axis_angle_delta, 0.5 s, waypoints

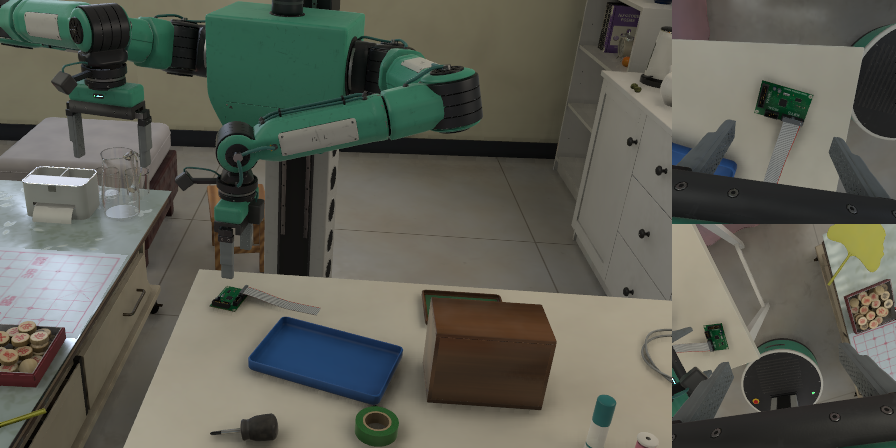R 631 -126 272, 0 0 -100, 0 -100 0, 110. L 588 78 90, 0 -1 -100, -100 -6 0, 98. Camera 1651 480 717, -88 -19 -44, -23 97 5

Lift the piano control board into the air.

right position: 0.0 0.0 0.0; rotation: 0.08 -1.00 -0.06 0.1
left position: 0.1 -0.8 -4.4; rotation: 0.00 -0.04 -1.00 6.3
